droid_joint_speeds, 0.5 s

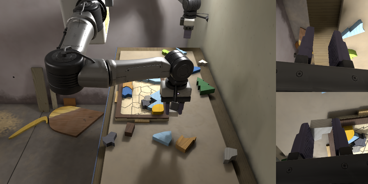R joints 95 97 -100 113 -93 86 -72, 348 -548 106, 0 -1 -100, -100 1 0, 33. L joints 90 27 -96 98 89 -83 57, 523 85 94, 0 0 -100, -23 -97 0, 27. Torso joints 414. Base. Camera 207 -1161 653, 2 79 -61, 100 -3 0

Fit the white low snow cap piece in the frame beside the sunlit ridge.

[0.06, 0.06, -0.14, 0.70, -0.10, 0.00, -0.64, 0.71, 0.00, 0.00, 0.00, 0.00, 0.00, 0.00, 0.00, 0.71, 0.000, 0.000, 0.000, 0.000]
